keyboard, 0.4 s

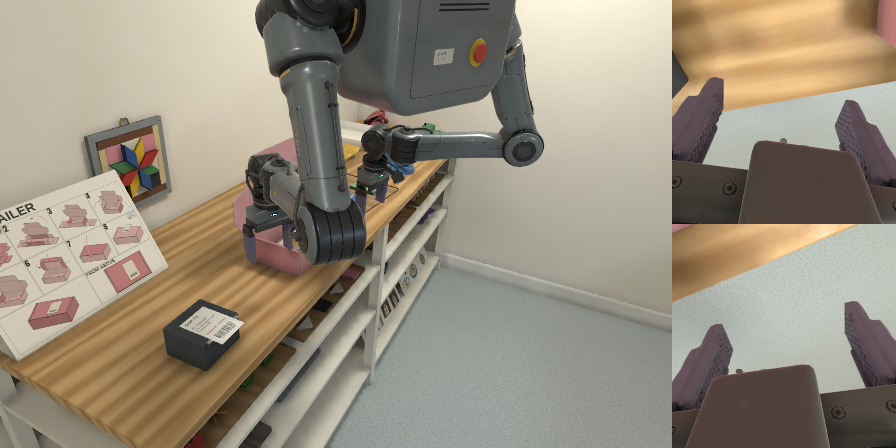R 120 586 1215, -1 99 13, 61 -10 79, 94. L -140 594 962, 0 100 0, 77 0 64, 94. Base. Camera 1586, 2 47 88, 100 -3 0

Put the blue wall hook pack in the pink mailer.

R> d32 f6 s3 k6 e11 j1
